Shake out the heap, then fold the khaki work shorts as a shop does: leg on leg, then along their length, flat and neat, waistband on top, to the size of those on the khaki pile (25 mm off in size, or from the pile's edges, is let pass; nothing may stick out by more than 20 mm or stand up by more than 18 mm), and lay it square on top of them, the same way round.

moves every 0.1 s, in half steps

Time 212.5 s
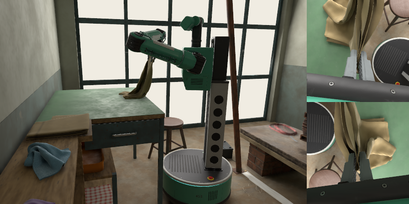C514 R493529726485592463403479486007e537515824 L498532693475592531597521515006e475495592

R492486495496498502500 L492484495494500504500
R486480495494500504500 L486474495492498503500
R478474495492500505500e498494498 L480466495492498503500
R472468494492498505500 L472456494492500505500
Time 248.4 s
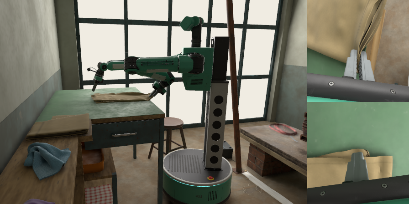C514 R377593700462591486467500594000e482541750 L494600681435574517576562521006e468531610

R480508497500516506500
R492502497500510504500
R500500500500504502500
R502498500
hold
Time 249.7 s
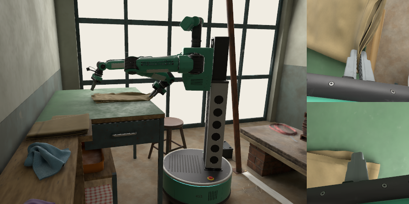C514 R375590705461592489445487583000e482539748 L494600681435574517575562521006e468531610

R504482524512472503500
R505486522512474503500
R503486522512474501500
R505488520512474501500
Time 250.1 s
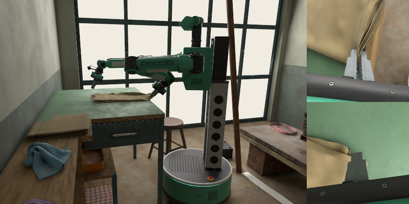C514 R375588709462592489430480569000e482537751 L494600681435574517576562521006e468531610

R505492516510474503500
R505496514510474503500
R505498512508474505500
R507500513508474505500
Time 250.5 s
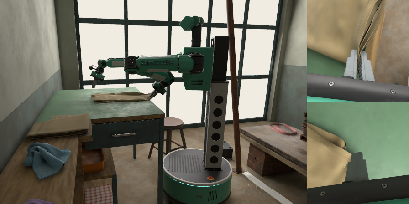C514 R375587712462592487419474552000e483537755 L494600681435574517576562521006e468531610

R507502514508476507500
R505502512508476507500
R505502512508476505500
R507502511508474505500
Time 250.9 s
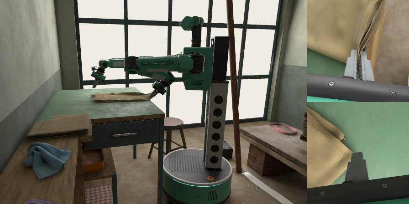C514 R376588715461591486412468535000e484538759 L494600681435574517576562521006e468531610

R507502511508474507500
R507504511506476506500e503502514
R506504506506476504500
R505502508508476505500
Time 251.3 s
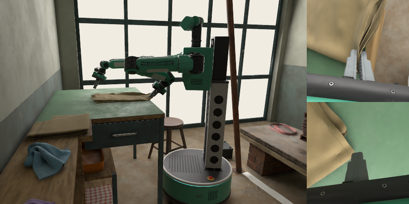C514 R377589717460590483409463517000e485539763 L495600681435574517576562521006e468531610

R506500506508474507500
R504500502508474507500
R504500500506478504500
R504498500504486502500
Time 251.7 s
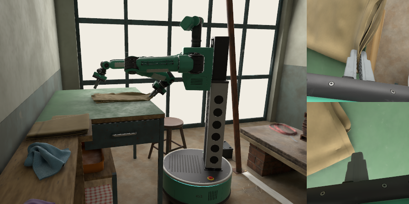C514 R377590718459589480409459499000e486540765 L494600681435574517576562521006e468531610

hold
hold
R502506494
R503518490
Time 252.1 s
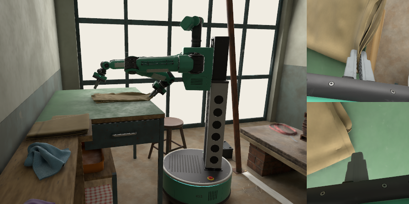C514 R377591718460589480409458498000e486540765 L495600681435574517575562521006e468531610

R503532486
R503538486
R503538486
R503534490
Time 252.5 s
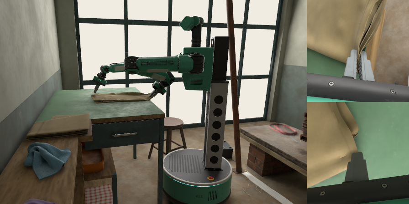C514 R377599715460589480409458498000e486544763 L494600681435574517576562521006e468531610

R502524494
R502516496
R502510498
R504508500
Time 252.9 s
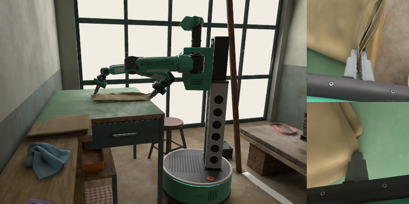C514 R377603715460589480409458498000e486547761 L494600681435574517576562521006e468531610

R504506500
R502506500
R502506498502500500500
R500504498
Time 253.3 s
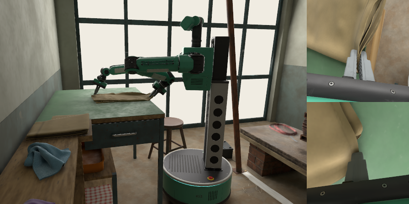C514 R377603714459589480409458498000e486547761 L495600681435574517575562521006e468531610

R496504496
R495504492
R495504490
R495504490
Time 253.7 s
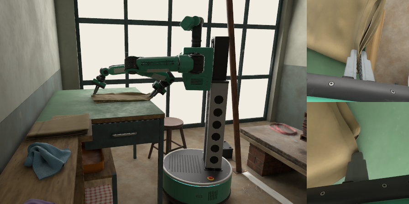C514 R376603713459589480409458498000e485547758 L495600681435574517575562521006e468531610

R495504490
R495504488
R495504488
R497504488
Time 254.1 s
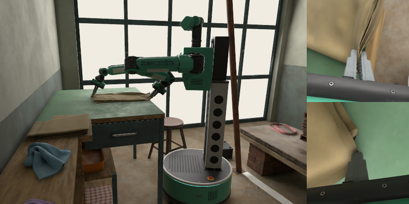C514 R374603711459589481409458498000e484547755 L495600681435574517575562521006e468531610

R497502486
R497502486
R499502486
R501502486
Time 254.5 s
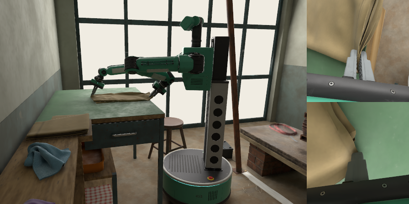C514 R373603709459589481409458498000e484546751 L494600681435574517575562521006e468531610

R501502486
R499502488
R501502490
R503502492
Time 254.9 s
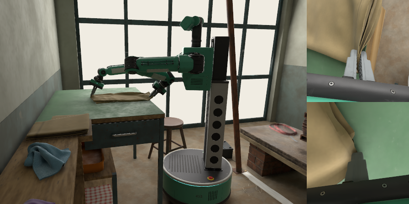C514 R373603707459589481409458498000e483546749 L494600681435574517575562521006e468531610

hold
hold
R502502498
R502502500
R504502506
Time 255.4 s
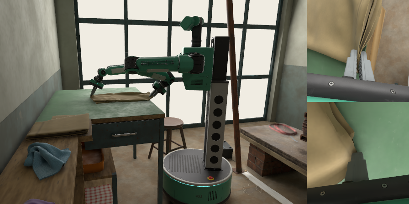C514 R373603707459589480409458498000e483546748 L495600681435574517575562521006e468531610

R503502510
R503502514
R503502516
R503502520
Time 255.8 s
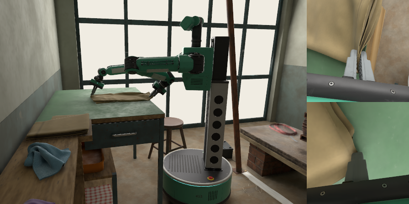C514 R373603709459589480409458498000e483546750 L494600681435574517575562521006e468531610

R505502520
R505502520e500496504
R503504518
R503504518
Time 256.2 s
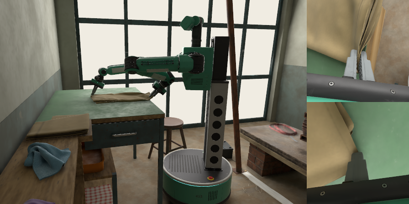C514 R373603713459589480409458498000e484546753 L495600681435574517575562521006e468531610

R503500514
R503492512
R503480510
R503468508
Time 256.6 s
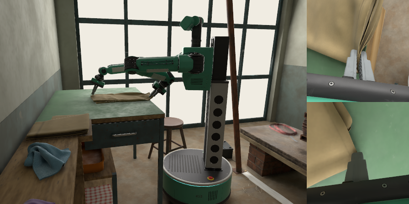C514 R373601715459589480409458498000e484545755 L494600681435574517576562521006e468531610

R506464506
R511470513494496496500
R515480523489494491500
R522486536487492491500
